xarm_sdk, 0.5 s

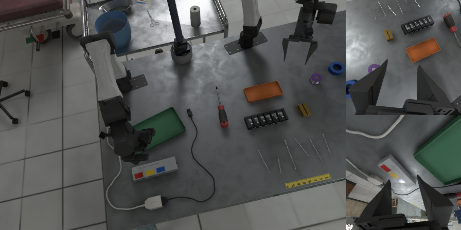R 435 -333 79, 28 24 -93, -86 50 -12, 66. L 319 364 125, 52 -37 -77, -66 -75 -8, 75. Camera 859 -240 1015, -49 8 -87, 34 93 -11
right.set_servo_cartesian([434.6, -333.1, 79.5, -172.5, 20.3, -117.6])
right.set_gripper_position(748)
left.set_servo_cartesian([319.0, 363.8, 125.0, -173.9, -39.4, -45.4])
left.set_gripper_position(850)

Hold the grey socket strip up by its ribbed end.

right.set_servo_cartesian([479.7, -302.1, 67.0, -175.9, 19.0, -97.8])
